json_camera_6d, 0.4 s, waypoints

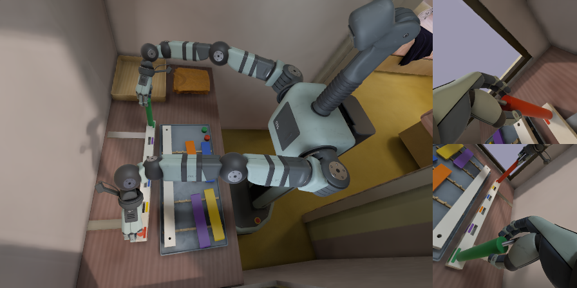R -311 -195 904, -19 50 84, -21 82 -54, 34, tips 13 16 104, 20 62 106, 6 63 105, -9 34 55. L -267 262 640, -19 51 84, -17 -86 48, 35, tips 13 -15 104, 20 -63 105, 5 -62 105, -8 -34 55. Base. Camera 1727, 19 -50 -84
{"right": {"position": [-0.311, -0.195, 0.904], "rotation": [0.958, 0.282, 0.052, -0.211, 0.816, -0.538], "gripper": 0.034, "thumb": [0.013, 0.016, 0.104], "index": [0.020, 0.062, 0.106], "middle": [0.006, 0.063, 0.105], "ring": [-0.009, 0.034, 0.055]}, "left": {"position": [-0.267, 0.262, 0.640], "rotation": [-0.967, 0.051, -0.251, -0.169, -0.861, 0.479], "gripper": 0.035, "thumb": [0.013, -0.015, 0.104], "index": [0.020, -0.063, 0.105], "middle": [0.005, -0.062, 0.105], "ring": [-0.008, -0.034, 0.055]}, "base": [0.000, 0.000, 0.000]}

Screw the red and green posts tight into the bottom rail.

{"right": {"position": [-0.311, -0.195, 0.903], "rotation": [0.958, 0.282, 0.052, -0.211, 0.816, -0.538], "gripper": 0.009, "thumb": [0.013, 0.022, 0.104], "index": [0.020, 0.051, 0.105], "middle": [0.006, 0.054, 0.105], "ring": [-0.009, 0.034, 0.055]}, "left": {"position": [-0.266, 0.262, 0.640], "rotation": [-0.967, 0.051, -0.250, -0.169, -0.862, 0.479], "gripper": 0.025, "thumb": [0.013, -0.016, 0.104], "index": [0.020, -0.056, 0.105], "middle": [0.005, -0.054, 0.105], "ring": [-0.008, -0.034, 0.055]}, "base": [0.000, 0.000, 0.000]}
